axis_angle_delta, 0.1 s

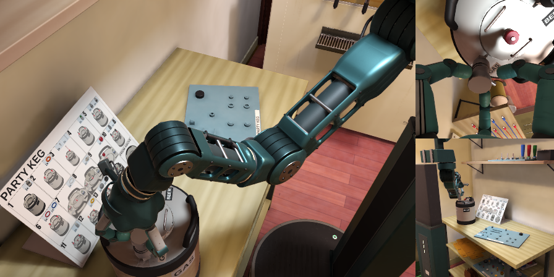R 502 374 1091, 0 0 -100, -93 -37 0, 40, tips 0 -29 137, 24 14 136, -24 14 136. Base. Camera 321 665 1705, 14 -67 -73, -98 -20 0

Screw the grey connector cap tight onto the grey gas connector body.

position: 1.2 0.8 0.0; rotation: -0.03 0.69 -0.73 0.1; gripper: 4.0; thumb: 0.0 0.1 0.0; index: 0.0 0.0 0.1; middle: 0.0 0.0 0.0
base: 0.0 0.0 0.0
